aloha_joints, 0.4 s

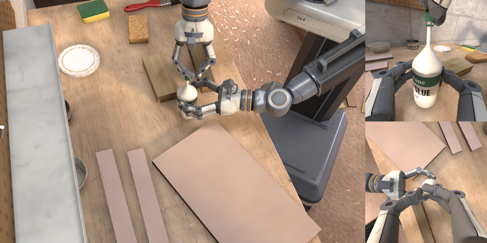R joints 26 102 71 17 -91 41, 552 -339 1057, 29 19 -94, 42 -91 -5, 4, tips 0 -15 143, 12 0 139, -12 13 145. L joints -33 71 129 99 -38 -18, 560 -344 960, 31 -93 -17, -95 -32 1, 44, tips 0 32 145, 12 -29 147, -12 -30 146. Torso joints 673. Camera 1107 -106 1780, -49 -22 -85, -47 88 5
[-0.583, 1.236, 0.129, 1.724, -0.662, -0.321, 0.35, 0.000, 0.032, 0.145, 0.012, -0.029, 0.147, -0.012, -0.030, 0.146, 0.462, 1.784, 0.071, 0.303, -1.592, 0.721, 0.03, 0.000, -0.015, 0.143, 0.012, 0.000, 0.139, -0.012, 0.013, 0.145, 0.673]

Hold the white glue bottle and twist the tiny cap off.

[-0.581, 1.231, 0.128, 1.728, -0.665, -0.330, 0.23, 0.000, 0.000, 0.132, 0.012, 0.000, 0.136, -0.012, -0.003, 0.138, 0.667, 1.654, 0.029, 0.812, -1.411, 0.406, 0.27, 0.000, -0.022, 0.145, 0.012, 0.030, 0.149, -0.012, 0.028, 0.146, 0.673]
